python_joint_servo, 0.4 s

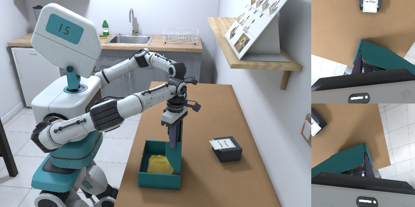R joints 123 18 -112 77 122 -89 80, 504 -97 1034, 0 -1 -100, -47 -88 1, 7. L joints 117 20 -101 77 115 -94 85, 503 92 1035, 0 0 -100, 48 -87 0, 7. Torso joints 311. Base. Camera 520 -949 1673, -9 88 -47, 99 11 0
right.servo_j([2.140, 0.321, -1.946, 1.340, 2.132, -1.547, 1.394])
right.gripper.move(0.007)
left.servo_j([2.033, 0.343, -1.770, 1.342, 1.999, -1.642, 1.475])
left.gripper.move(0.007)
torso.move(0.311)
base.move(0.000, 0.000, 0.000)

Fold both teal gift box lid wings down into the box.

right.servo_j([2.140, 0.319, -1.946, 1.339, 2.133, -1.544, 1.406])
right.gripper.move(0.008)
left.servo_j([2.032, 0.343, -1.769, 1.342, 1.997, -1.636, 1.482])
left.gripper.move(0.008)
